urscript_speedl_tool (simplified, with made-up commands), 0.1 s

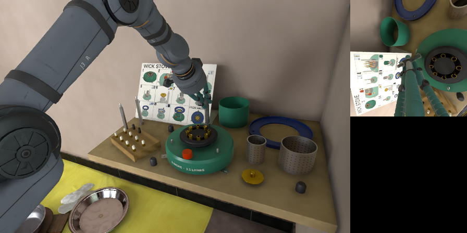R 82 345 754, 34 79 51, 50 31 -81, 19. Base. Camera 523, -5 46 88, 99 11 0

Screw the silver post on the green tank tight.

speedl(in_tool([-0.006, -0.003, 0.004, -0.39, 0.29, 0.64]), a=5)
rq_move(233)
set_base([0.000, 0.000, 0.00])
